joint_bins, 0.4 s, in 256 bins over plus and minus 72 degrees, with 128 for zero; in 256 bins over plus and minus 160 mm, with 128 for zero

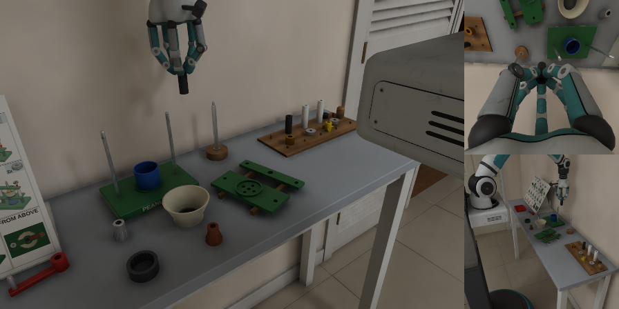R joints -17 38 90 0 52 -21, 628 176 1116, 0 -1 -100, 78 63 0, 13, tips 0 -17 146, 16 -6 146, 8 11 146, -8 10 147, -13 -5 146. Torso joints 863. Base. Camera -6 458 1288, 74 -46 -49, -55 -83 -4

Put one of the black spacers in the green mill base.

121 134 123 128 127 135 0 128 128 128 128 128 128 128 128 128 128 128 128 128 128 128 128 128 128 128
